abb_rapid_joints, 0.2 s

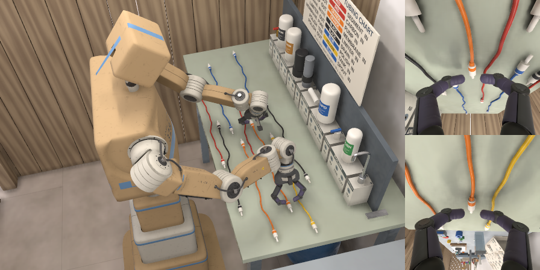R joints 44 -3 -37 52 5 -101 21, 492 -224 24, 3 -40 -91, 100 3 2, 26, tips 0 -22 130, 0 21 130. L joints 42 -2 -38 56 7 -104 24, 476 219 23, 1 41 -91, -100 -2 -2, 26, tips 0 22 130, 0 -21 130. Torso joints 600. Base. Camera 77 -1056 1428, 9 66 -74, 98 -21 -7
T_ROB_R: MoveAbsJ [44.4,-2.7,-36.7,52.1,4.8,-100.7,21.5], vmax, fine, tool0;
T_ROB_R: g_MoveTo 26.0;
T_ROB_R: Set_thumb [0.0,-21.7,129.7];
T_ROB_R: Set_index [0.0,20.9,130.3];
T_ROB_L: MoveAbsJ [42.3,-2.3,-38.4,56.1,6.7,-104.0,24.0], vmax, fine, tool0;
T_ROB_L: g_MoveTo 25.8;
T_ROB_L: Set_thumb [0.0,21.5,129.9];
T_ROB_L: Set_index [0.0,-20.9,130.5];
Set_torso [599.8];
Set_base [0.0,0.0,0.0];

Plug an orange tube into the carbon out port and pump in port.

T_ROB_R: MoveAbsJ [45.9,-4.6,-36.4,45.1,4.6,-96.7,21.6], vmax, fine, tool0;
T_ROB_R: g_MoveTo 19.9;
T_ROB_R: Set_thumb [0.0,-21.7,128.7];
T_ROB_R: Set_index [0.0,17.9,129.3];
T_ROB_L: MoveAbsJ [42.6,-3.4,-37.7,51.5,6.4,-101.2,23.7], vmax, fine, tool0;
T_ROB_L: g_MoveTo 20.0;
T_ROB_L: Set_thumb [0.0,21.5,128.9];
T_ROB_L: Set_index [0.0,-17.9,129.5];
